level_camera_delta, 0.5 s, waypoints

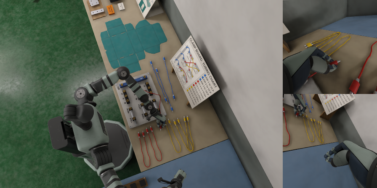R 169 1418 -16, 1 100 0, 65 -1 76, 0, tips 9 38 102, 17 42 105, 5 37 57, -8 35 50. L 82 1588 316, -5 79 -61, -100 -1 7, 2, tips 13 -28 105, 13 -49 106, 5 -37 57, -9 -34 51. Base. Camera 2408, -4 94 34, 100 4 0

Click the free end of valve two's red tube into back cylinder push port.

R500500500t503500500i499500500m500500500r500500500 L556491521501465500498t500493498i501506498m500500498r500499498 B500500500
